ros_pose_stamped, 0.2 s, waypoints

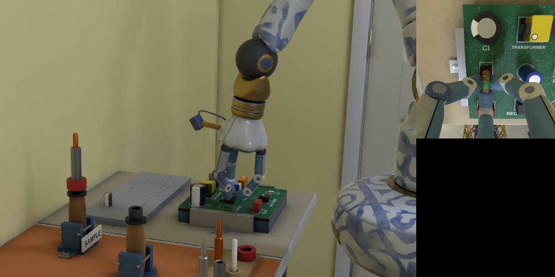R 386 -154 63, 14 -4 -99, -72 -69 -7, 7, tips 0 -11 146, 10 6 147, -10 6 146. Base. Camera 419 1029 455, 1 -97 -24, -100 -2 2
pose: {position: {x: 0.3856, y: -0.1539, z: 0.0627}, orientation: {x: -0.918, y: 0.391, z: -0.070, w: 0.010}}
gripper: {position: 0.0070}
thumb: {thumb_x: 0.0000, thumb_y: -0.0111, thumb_z: 0.1462}
index: {index_x: 0.0099, index_y: 0.0065, index_z: 0.1467}
middle: {middle_x: -0.0099, middle_y: 0.0060, middle_z: 0.1456}
base: {forward: 0.0000, left: 0.0000, turn_left: 0.000}

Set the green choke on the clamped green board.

pose: {position: {x: 0.3872, y: -0.1549, z: 0.0618}, orientation: {x: -0.924, y: 0.382, z: -0.029, w: -0.001}}
gripper: {position: 0.0000}
thumb: {thumb_x: 0.0000, thumb_y: -0.0005, thumb_z: 0.1406}
index: {index_x: -0.0031, index_y: -0.0055, index_z: 0.1377}
middle: {middle_x: 0.0007, middle_y: 0.0000, middle_z: 0.1388}
base: {forward: -0.0001, left: -0.0001, turn_left: -0.001}
